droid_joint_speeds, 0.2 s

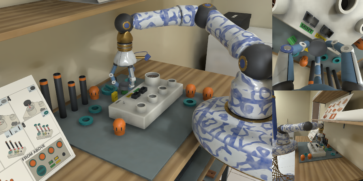R joints 46 77 89 97 -77 86 -45, 551 17 933, 1 1 -100, -9 100 1, 51, tips 0 -33 146, 28 17 146, -29 17 146. Torso joints 558. Base. Camera -78 880 1433, 50 -74 -45, -84 -55 -2

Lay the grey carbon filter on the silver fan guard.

[0.38, 0.01, 0.11, 0.18, -0.02, 0.06, -0.18, 0.75, 0.000, 0.000, 0.000, 0.000, 0.000, 0.000, 0.000, 0.000, 0.000, 0.002, 0.000, 0.000, 0.00]
